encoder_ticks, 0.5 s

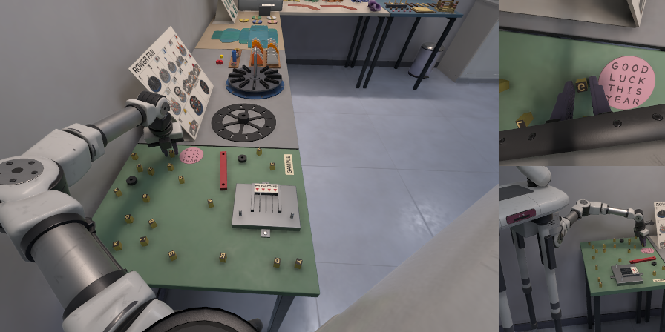R joints -27 99 105 75 85 66 -34, 898 -109 24, 23 -6 -97, -24 -97 0, 23. Torso joints 581. Base. Camera 239 -41 574, 60 -35 -72, -51 -86 0
1743,3175,3245,2900,3014,2804,1660,23,581,0,0,2048

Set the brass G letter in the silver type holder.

1758,3213,3230,2878,2981,2858,1588,23,581,0,0,2048
